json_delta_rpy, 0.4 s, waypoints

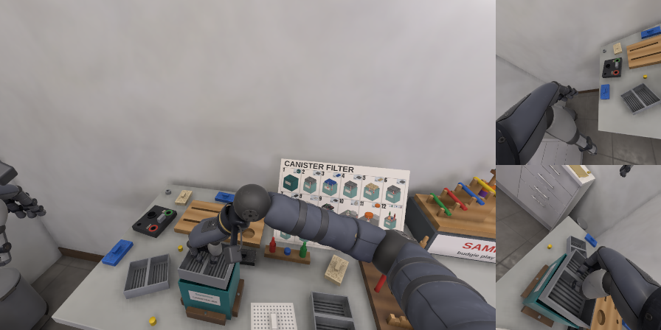R 483 -43 169, 4 -1 -100, 45 89 1, 0, tips 17 39 124, 16 56 125, 7 45 63, -10 43 56, -22 41 51. L 542 282 326, 0 0 -100, -100 0 0, 96, tips 15 12 123, 21 -106 124, 4 -106 125, -13 -107 122, -28 -104 102. Base. Head -19 31. Camera 136 -29 642, 81 -28 -51, -32 -95 0

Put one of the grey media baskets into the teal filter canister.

{"right": {"position": {"x": -0.4, "y": -0.3, "z": -29.7}, "rotation": {"roll": -0.3, "pitch": -0.9, "yaw": 1.5}, "thumb": {"thumb_x": 1.1, "thumb_y": 16.0, "thumb_z": -6.0}, "index": {"index_x": 2.8, "index_y": -15.6, "index_z": -6.3}, "middle": {"middle_x": 0.0, "middle_y": 0.0, "middle_z": -0.1}, "ring": {"ring_x": -0.4, "ring_y": -0.4, "ring_z": -0.5}, "little": {"little_x": 0.4, "little_y": 0.0, "little_z": 0.0}}, "left": {"position": {"x": 0.1, "y": 0.2, "z": 0.0}}}
